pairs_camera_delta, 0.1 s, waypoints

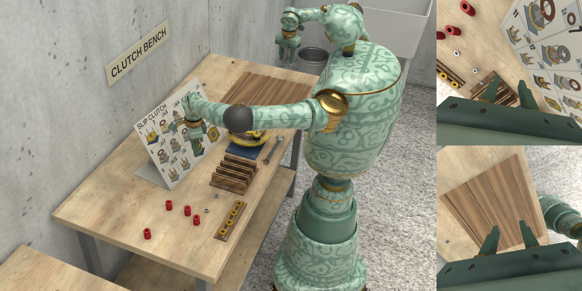R 323 -411 2175, 1 78 63, 81 37 -46, 43. L -89 13 1772, 1 77 63, -21 -62 76, 39. Base. Camera 1273, -1 -78 -63

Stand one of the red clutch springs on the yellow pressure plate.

R: position x=+1 y=+0 z=+0 rotation rx=+0.1 ry=+0.0 rz=-0.2 | L: position x=-30 y=+57 z=-34 rotation rx=-0.3 ry=-23.7 rz=-18.8 | base forward=+0 left=+0 turn_left=+0.0
